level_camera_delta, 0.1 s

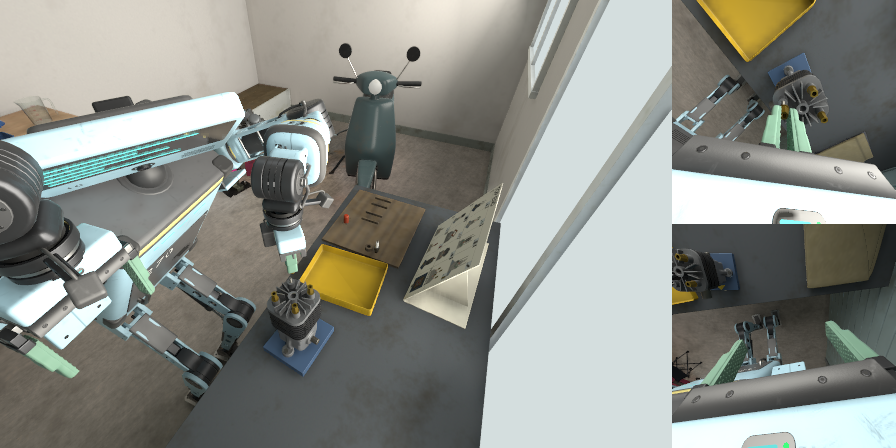R -290 358 205, 0 100 0, -33 0 -95, 110. L -90 486 412, 0 100 0, 33 0 -95, 10. Base. Camera 1484, 0 67 74, 100 0 0

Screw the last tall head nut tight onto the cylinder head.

R500500500 L498505500500500500490 B500500500
